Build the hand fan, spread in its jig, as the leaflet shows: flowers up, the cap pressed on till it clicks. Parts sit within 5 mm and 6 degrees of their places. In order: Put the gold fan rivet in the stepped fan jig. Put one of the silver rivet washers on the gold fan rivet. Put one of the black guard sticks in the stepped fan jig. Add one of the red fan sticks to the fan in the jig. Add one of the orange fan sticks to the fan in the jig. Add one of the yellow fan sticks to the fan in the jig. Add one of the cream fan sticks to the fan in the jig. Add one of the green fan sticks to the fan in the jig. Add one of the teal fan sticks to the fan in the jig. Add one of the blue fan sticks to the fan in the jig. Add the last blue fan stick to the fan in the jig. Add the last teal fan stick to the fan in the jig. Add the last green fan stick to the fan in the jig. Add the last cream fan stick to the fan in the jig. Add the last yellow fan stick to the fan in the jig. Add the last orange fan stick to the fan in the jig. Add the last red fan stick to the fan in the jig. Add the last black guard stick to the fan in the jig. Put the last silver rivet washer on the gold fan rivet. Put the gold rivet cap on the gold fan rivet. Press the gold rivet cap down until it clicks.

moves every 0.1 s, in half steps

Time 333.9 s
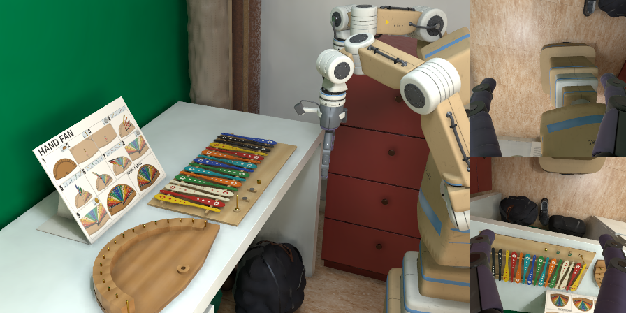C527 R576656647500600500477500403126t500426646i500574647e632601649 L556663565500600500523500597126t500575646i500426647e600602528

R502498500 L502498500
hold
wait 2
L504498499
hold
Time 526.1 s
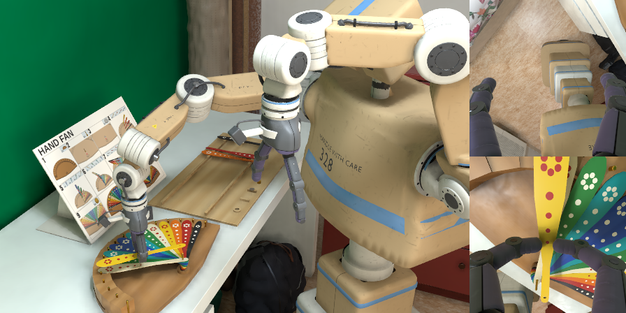C527 R441718541500600500464500593011t500486630i500513630e476628578 L518626463500600500456500590126t500575646i500426647e581563467

R508500491
R508502491
R508502491
R507502493
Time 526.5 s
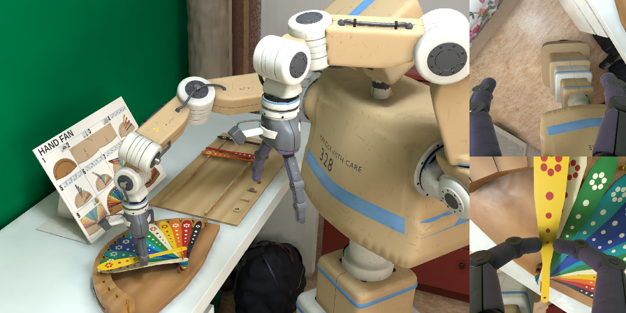C527 R442719539500600500464500593011t500486630i500513630e477629576 L518626463500600500456500590126t500575646i500426647e581563467

R507502493
R507502495
R504502499
R504504503
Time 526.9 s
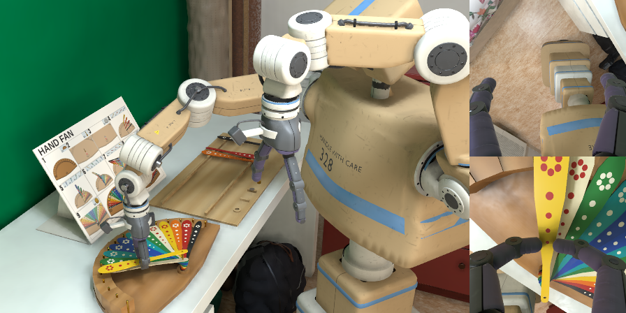C527 R442720538500600500464500593011t500486630i500513630e477629575 L518626463500600500456500590126t500575646i500426647e581563467

R504506503
R504508503
R504508503
R504508503
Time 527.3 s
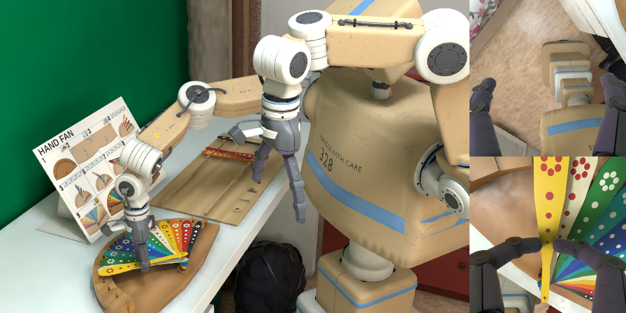C527 R443722538500600500464500593011t500486630i500513630e477631574 L518626463500600500456500590126t500575646i500426647e581563467

R504508501
R504506501
R504506501
hold
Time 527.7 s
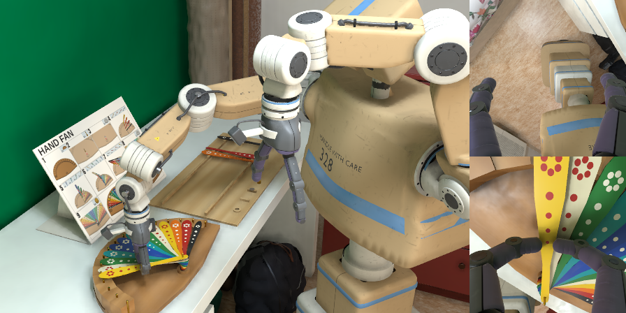C527 R443724538500600500464500593011t500486630i500513630e478632574 L518626463500600500456500590126t500575646i500426647e581563467

hold
hold
Ri500497499
Rt500501500i500499500
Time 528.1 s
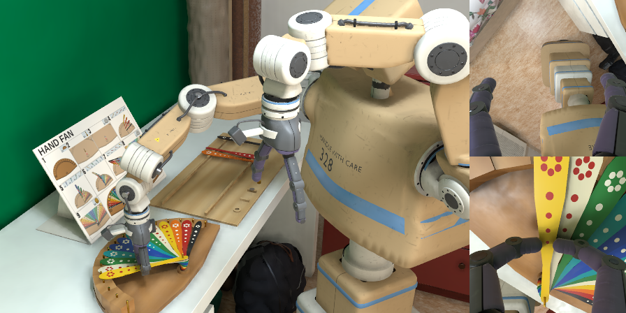C527 R443725538500600500464500593011t500486630i500513630e478633574 L518626463500600500456500590126t500575646i500426647e581563467

Rt500498500i500502500
Rt500496500i500503500
hold
Rt500498500
Ri500502500
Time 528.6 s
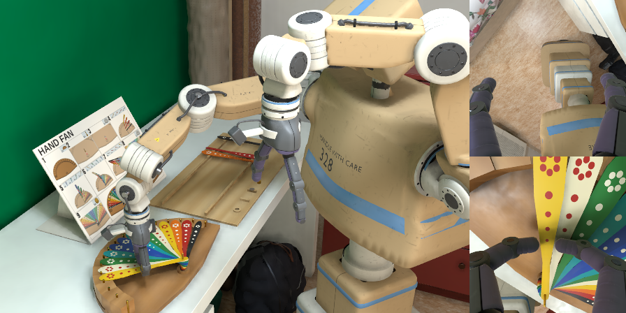C527 R443725538500600500464500593018t500482630i500517630e478633574 L518626463500600500456500590126t500575646i500426647e581563467

R504498503
R504496503
R504490503
R505482505
R509476520500502500500
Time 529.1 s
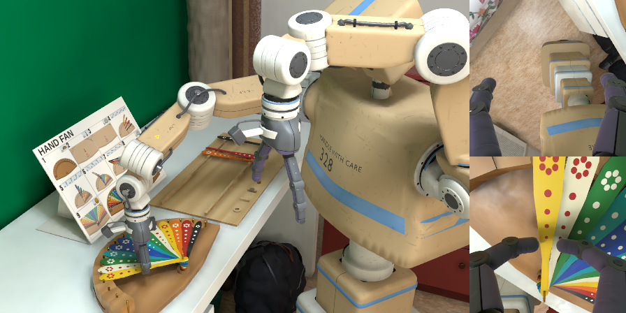C527 R443723538500600500464500593019t500482630i500518630e477631575 L518626463500600500456500590126t500575646i500426647e581563467

R516470539500506500500
R525468567498510500500
R531474593498512500500
R537482614500516498500
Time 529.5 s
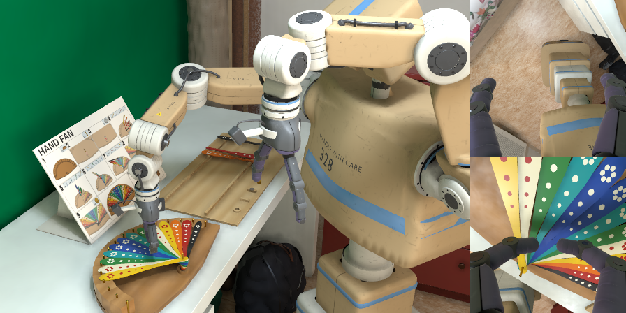C527 R448717554499600499471500596019t500482630i500518630e473626594 L518626463500600500456500590126t500575646i500426647e581563467

R543490625500518498500
R544496631500518498500e516494631
R544496633500518498500e529492625
R546498634502518498500e537500624
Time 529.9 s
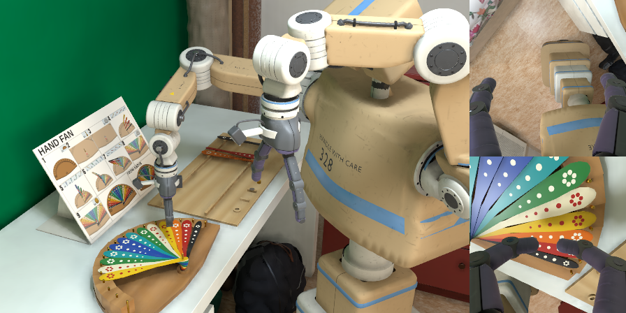C527 R456716582499600499484501599019t500482630i500518630e476624623 L518626463500600500456500590126t500575646i500426647e581563467

R546500632502518498500
R546502634503518496500
R543504627500518498500
R543508627500518498500
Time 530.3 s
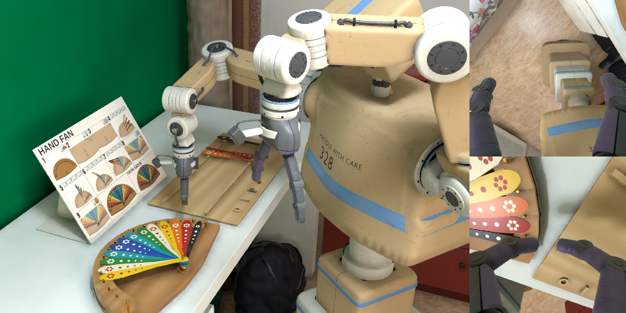C527 R465718610500600499497501600019t500482630i500518630e490627649 L518626463500600500456500590126t500575646i500426647e581562467

R543510629500518500500
R543512629502518500500
R543512627502518500500e597532561
R543512625502518498500e595524549
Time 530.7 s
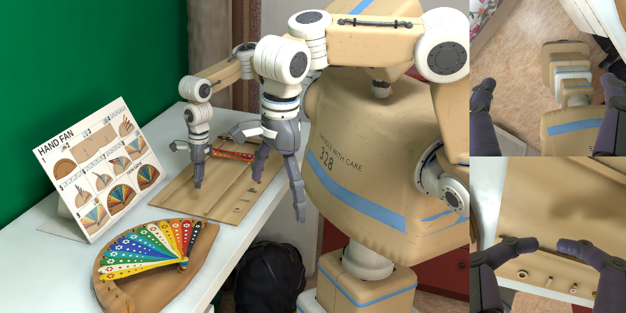C527 R474721638500600499511501599019t500482630i500518630e512633666 L518626463500600500456500590126t500575646i500426647e581563467

R545508628500518498500e589504538 Le497504506
R543502627502516500500e574478527 Le497500504
R543500629502518500500e562462517
R541498625502518500500e545460510
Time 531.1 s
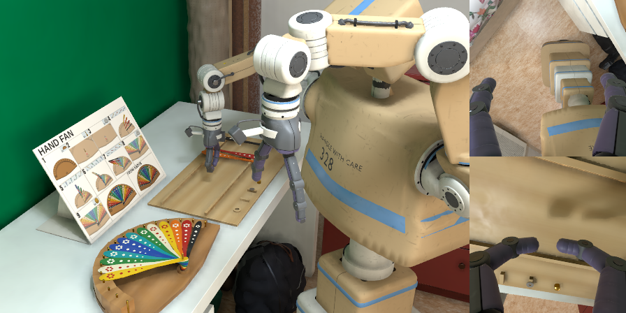C527 R483722666501600498524501597019t500482630i500518630e529630673 L518626463500600500456500590126t500575646i500426647e581563467

R539500625504516501500e533476506
R538504620502516500500
R538506610502516500500
R534508599502514502500e496494499
